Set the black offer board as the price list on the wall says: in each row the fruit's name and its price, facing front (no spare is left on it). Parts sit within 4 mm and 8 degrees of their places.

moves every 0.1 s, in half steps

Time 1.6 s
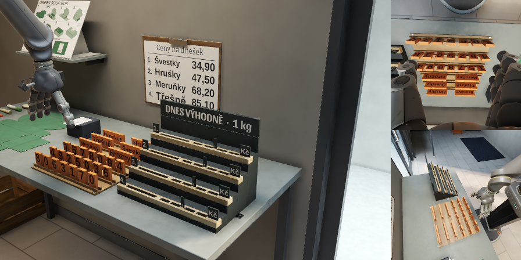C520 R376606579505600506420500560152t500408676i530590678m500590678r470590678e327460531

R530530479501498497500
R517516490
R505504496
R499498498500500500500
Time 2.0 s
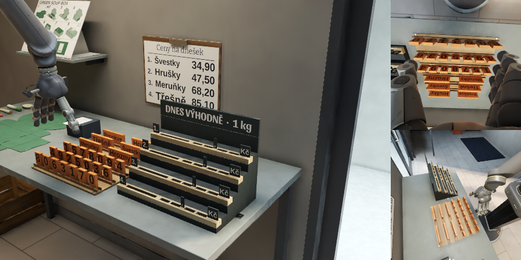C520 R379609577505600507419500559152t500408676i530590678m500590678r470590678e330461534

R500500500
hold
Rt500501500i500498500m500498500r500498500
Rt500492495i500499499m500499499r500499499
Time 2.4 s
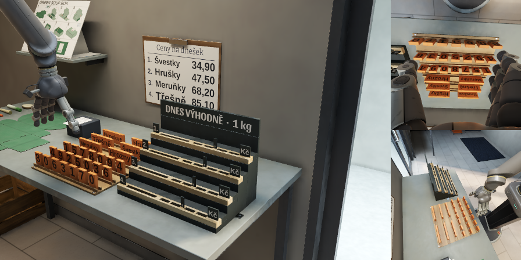C520 R379609577505600507419500559152t500408676i530589678m500589678r470589678e330461534

Rt500508503i500484505m500484505r500484505
Rt500524509i500484505m500484505r500484505
Rt500524509i500484504m500484504r500484504
Rt500525507i500484503m500484503r500484503
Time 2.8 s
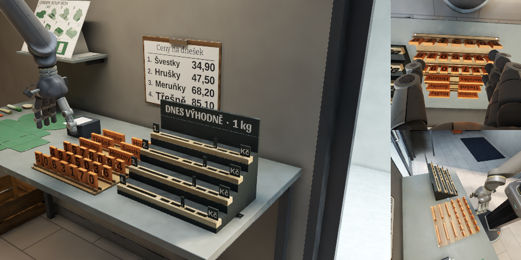C520 R379609577505600507419500559129t500422682i530574683m500574683r470574683e330461534

Rt500525505i500485502m500485502r500485502
Rt500525504i500486502m500486502r500486502
Rt500525502i500490500m500490500r500490500
Rt500525501i500493500m500493500r500493500
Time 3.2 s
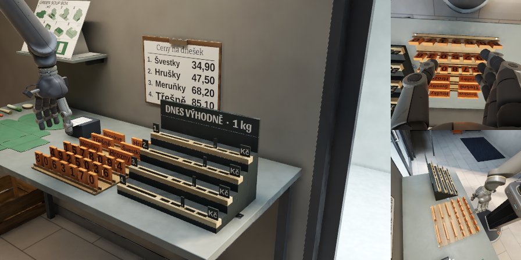C520 R379609577505600507419500559082t500452687i530557684m500557684r470557684e330461534

Rt500521499i500494499m500494499r500494499
Rt500518498i500494499m500494499r500494499
Rt500514497i500495499m500495499r500495499
Rt500513496i500495499m500495499r500495499
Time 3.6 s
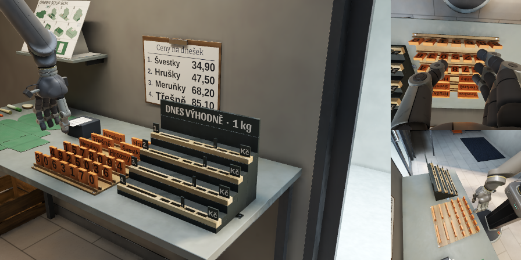C520 R379609577505600507419500559057t500470685i530551683m500551683r470551683e330461534

R503500497500502500500t500511496i500495499m500495499r500495499
R506502495500508500500t500511495i500495498m500495498r500495498
R511506490503514501500t500510494i500495498m500495498r500495498
R514508487503520503500t500510494i500496498m500496498r500496498
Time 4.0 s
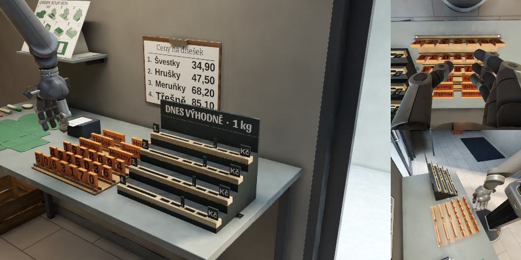C520 R381610575505600508424499565036t500485679i530544681m500544681r470544681e331461534

R518510481503526503500t500509493i500495498m500495498r500495498
R521512479503530501500t500507495i500495498m500495498r500495498
R521512479503530501500i500495498m500495498r500495498
R519512480503532503500
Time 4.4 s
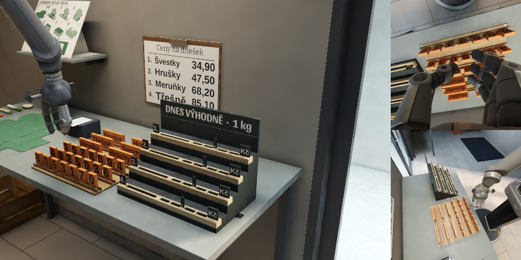C520 R386612571505599509441496581023t500492674i530538679m500538679r470538679e334462535

R521512479503532503500
R521512479503530503500
R522512481503530503500
R522512481503532503500
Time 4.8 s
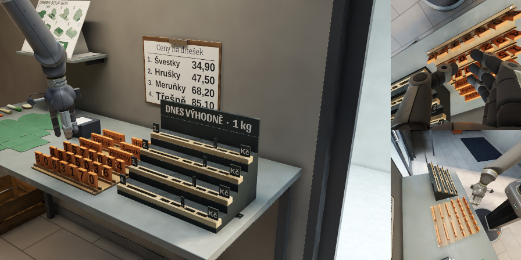C520 R390615567505599510459493591021t500493673i530537678m500537678r470537678e338463536

R519514480503532501500
R519512480503530501500
R520512482505530502500
R520512482505532502500
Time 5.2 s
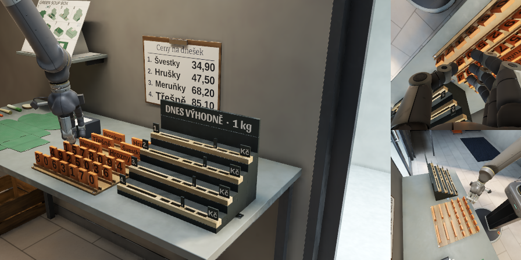C520 R395618562506599512486489598021t500493673i530537678m500537678r470537678e342465537

R520512482503532503500
R520512482503530503500e517508512
R520514482503530501500e517508512
R519514484503532501500
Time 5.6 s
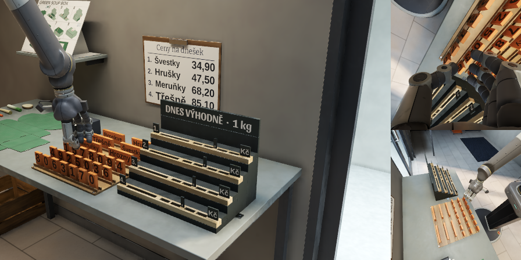C520 R400621558508599513510487599021t500493673i530537678m500537678r470537678e346466539

R518514483503532503500
R520516482503530503500
R521518484503530503500
R521520484503530503500
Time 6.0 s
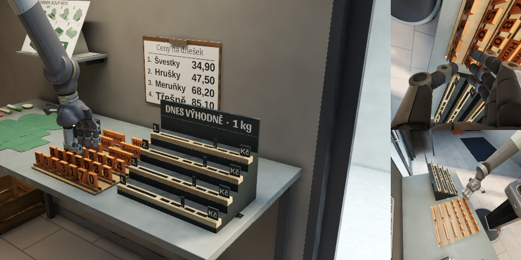C520 R404625555508599514534484593021t500493673i530537678m500537678r470537678e352469540

R519524484503530501500
R517528485503530501500
R515534489503526501500
R514542491503522501500
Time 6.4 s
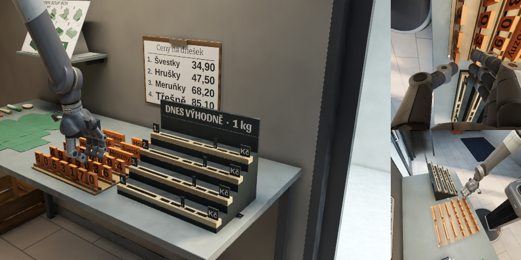C520 R408632552510599514553483583021t500493673i530537678m500537678r470537678e360473540

R510544493503516501500
R505538496
R500524500
hold
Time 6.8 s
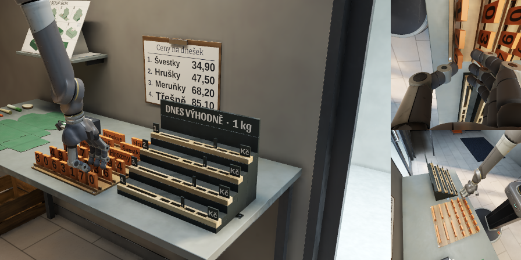C520 R409639551510599514558483580021t500493673i530537678m500537678r470537678e369478537

hold
hold
R500502500
R500514500
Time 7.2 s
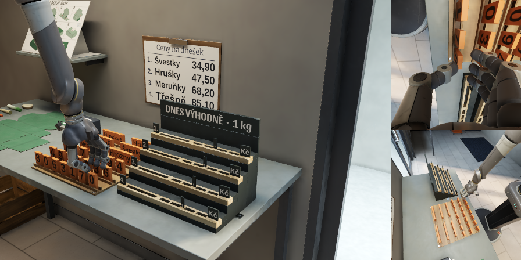C520 R409639551510598514557483580021t500493673i530537678m500537678r470537678e369478537

R500526500
R502532499502500499500e539522469
R502532499e540524462
R500526500e534522460
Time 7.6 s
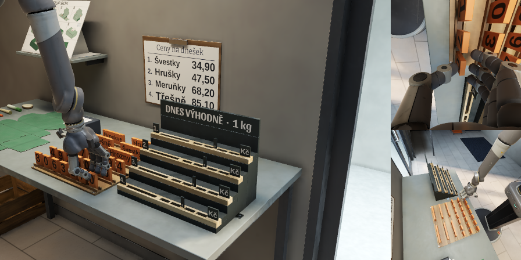C520 R409647551510598514557482580021t500493673i530537678m500537678r470537678e377483531

R500518500e528518465
R500510500e516510477
Re505504491
hold
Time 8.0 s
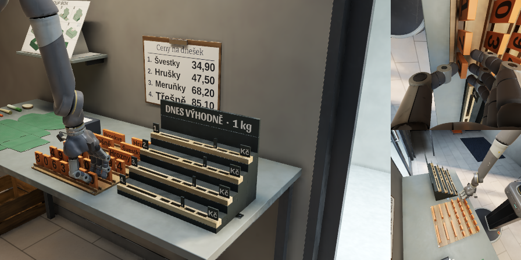C520 R409649551510598515557482580021t500493673i530537678m500537678r470537678e381485527

hold
Rt500507496m500497500
hold
hold
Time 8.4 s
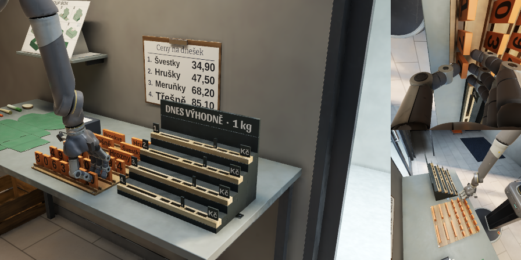C520 R409648551510598515557482580015t500497671i530537678m500535678r470537678e381485527

Rm500497500
Rt500502499m500497500
Rm500497500
Rm500497500
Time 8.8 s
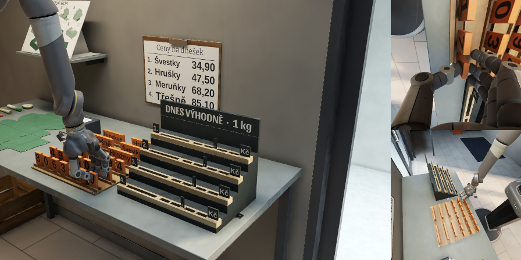C520 R409648551510598515557482580010t500500670i530537678m500533678r470537678e381485527

Rm500497500
hold
Rm500497500
hold
Rt500501500m500497500
R499498498m500496499
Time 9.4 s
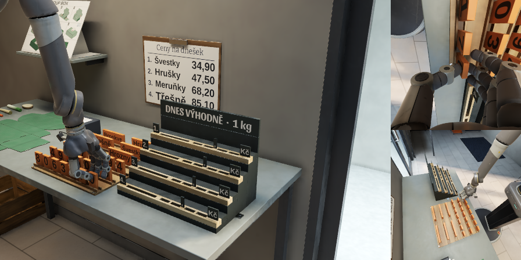C520 R409648551510598515557482580008t500499670i530537678m500531679r470537678e381485527

R499484498t500502500m500495499e478486528
R504466498e456472553
R515454493e445468558
R530448484e449474548
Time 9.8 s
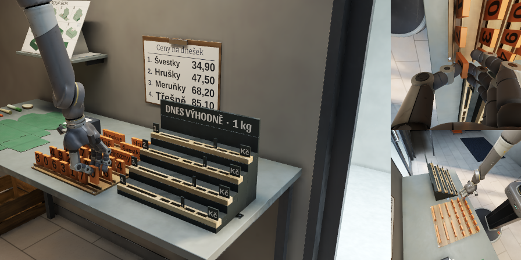C520 R411640550511598515557482580008t500500670i530537678m500530679r470537678e373480535

R550454470
R567464460
R580474454
R587482451500500500500
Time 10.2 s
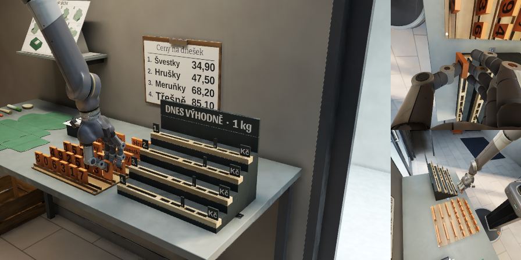C520 R427633541510598515557482580008t500500670i530537678m500530679r470537678e370479538

R591488449
R590492447501502497500
R590494447e542532485
R591494449501500497500e542536487
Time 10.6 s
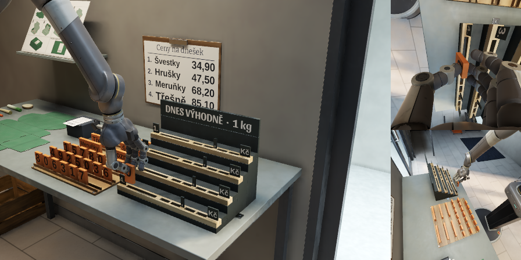C520 R447631530511598516558481579008t500500670i530537678m500530679r470537678e378485535

R591494449e543538482
R591494449501500497500e545540477
R588494448e544542475
R590492447503500497500e543546474
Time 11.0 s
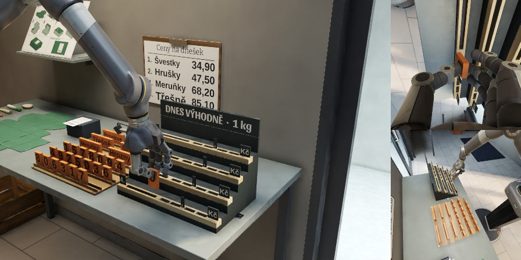C520 R465630520511598516557480579008t500500670i530537678m500530679r470537678e388494531

R591494449e543552469
R591494449e544556466
R589494450e543560465
R587494451e541566461
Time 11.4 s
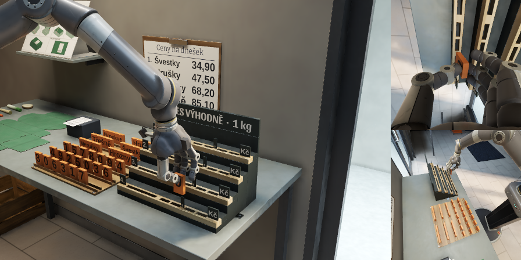C520 R487628507512598517557479579008t500500670i530537678m500530679r470537678e398507524

R582496453501500497500e537568461
R571498458e532566463
R548504471
R526510486501502497500
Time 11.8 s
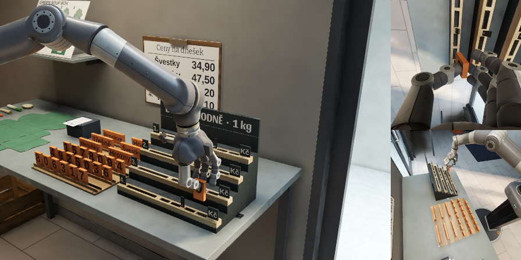C520 R500629499512598518557479579008t500500670i530537678m500530679r470537678e405522516

R511506495
hold
R500498500
hold
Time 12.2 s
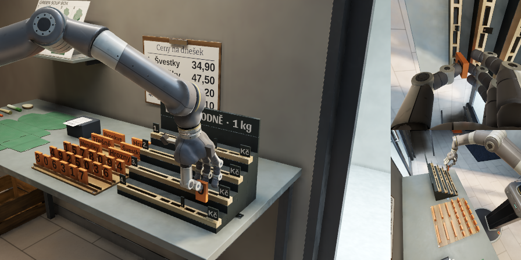C520 R501629498513598518558478579008t500500670i530537678m500530679r470537678e406524515

hold
hold
R501506502
R502516504498500501500
R501524502
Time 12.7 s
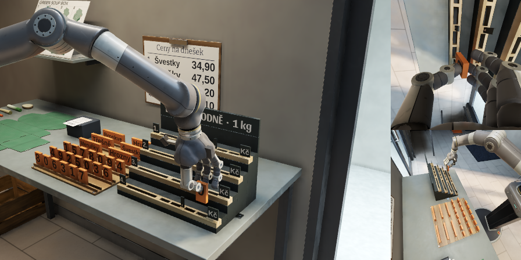C520 R501630499513598518558478579008t500500670i530537678m500530679r470537678e406525515

R500528500
R499538498
R500544500
R501534502
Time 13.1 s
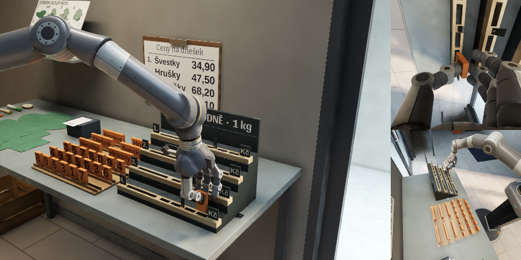C520 R502639499512598517558479579008t500500670i530537678m500530679r470537678e408530515

R500520500
R500514500
R498518501
R498520501
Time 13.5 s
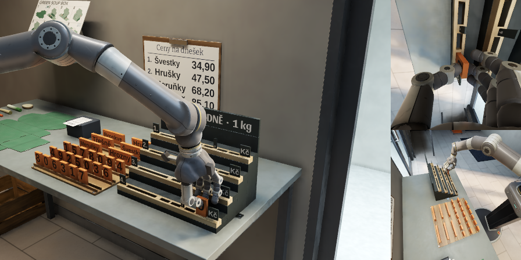C520 R502643499512598517558479579008t500500670i530537678m500530679r470537678e409532514

R500516500
R500508500
hold
hold
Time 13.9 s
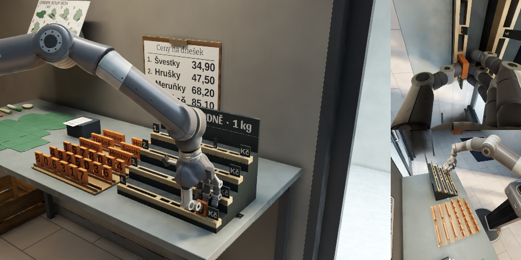C520 R501646499513598517558479579008t500500670i530537678m500530679r470537678e409534514

hold
Rt500495503m500503500
Rt500493504
hold
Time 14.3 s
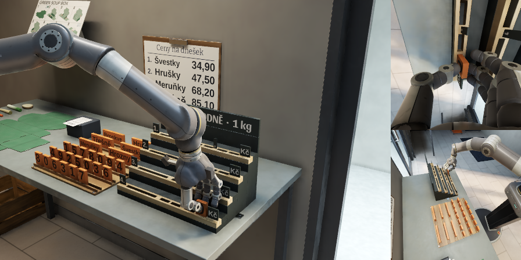C520 R501646499513598517558479579014t500496673i530537678m500533679r470537678e409533514

Rm500503500
Rt500499500
Rt500500499m500502499
Rm500502500
Rm500502499
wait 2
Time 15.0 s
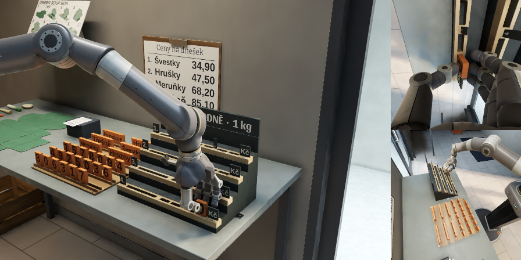C520 R501646499513598517558479579019t500494673i530537678m500536678r470537678e409533514

R500482500
R495466503
R478462515
R455468527501500502500
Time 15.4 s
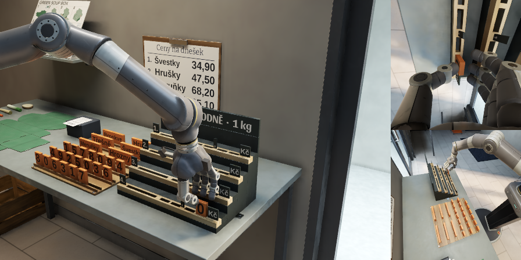C520 R499640500513598517558479579020t500494673i530537678m500537678r470537678e407527516

R433474540502500504500e472426539
R417482549502500504500
R412488552503500505500
R410492553
